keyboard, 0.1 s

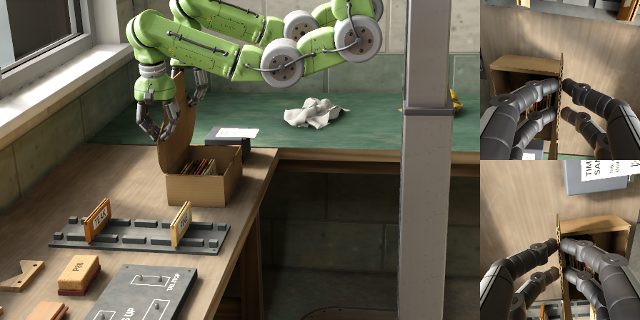R -162 544 1942, -4 99 -13, 96 0 -29, 0, tips 18 -8 147, 18 8 147, -18 9 147, -18 -8 147. L -214 544 1678, 2 99 14, -100 0 10, 1, tips 18 8 147, 18 -9 147, -18 -10 147, -18 8 147. Base. Camera 745, -2 35 94, 100 5 0

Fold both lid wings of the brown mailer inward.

R> d3 s1 e5 x1 thumb 0 6 -4 index 0 -9 -6 middle 0 -9 -6 ring 0 9 -5 L> d3 q5 x1 thumb 0 -2 0 index 0 0 -1 ring 0 -1 -1
